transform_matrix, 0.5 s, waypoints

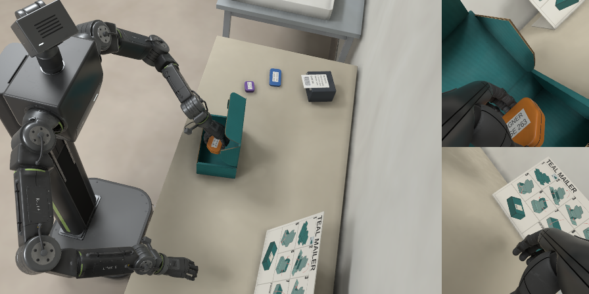R 525 -338 907, 13 0 -99, 93 34 12, 62, tips 12 2 105, 18 77 105, 3 77 105, -10 77 102, -23 75 92. L 511 174 905, 0 -1 -100, -100 5 0, 53, tips 12 -7 105, 18 -72 105, 4 -72 105, -10 -73 102, -23 -68 91. Base. Camera 672 -764 2373, -8 53 -84, 97 23 6
right matrix: -0.332 0.935 0.127 0.525 0.942 0.335 -0.005 -0.338 -0.047 0.118 -0.992 0.907; gripper: 0.062; thumb: 0.012 0.002 0.105; index: 0.018 0.077 0.105; middle: 0.003 0.077 0.105; ring: -0.010 0.077 0.102; little: -0.023 0.075 0.092
left matrix: -0.053 -0.999 -0.002 0.511 -0.999 0.053 -0.012 0.174 0.013 0.002 -1.000 0.905; gripper: 0.053; thumb: 0.012 -0.007 0.105; index: 0.018 -0.072 0.105; middle: 0.004 -0.072 0.105; ring: -0.010 -0.073 0.102; little: -0.023 -0.068 0.091
base: 0.000 0.000 0.000

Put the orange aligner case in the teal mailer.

right thumb: 0.013 0.002 0.104; index: 0.018 0.076 0.105; little: -0.023 0.078 0.090
left matrix: 0.113 -0.994 -0.001 0.537 -0.994 -0.113 -0.006 0.272 0.006 0.001 -1.000 0.865; gripper: 0.038; thumb: 0.013 -0.027 0.103; index: 0.017 -0.061 0.104; middle: 0.004 -0.067 0.105; ring: -0.011 -0.070 0.102; little: -0.023 -0.067 0.091
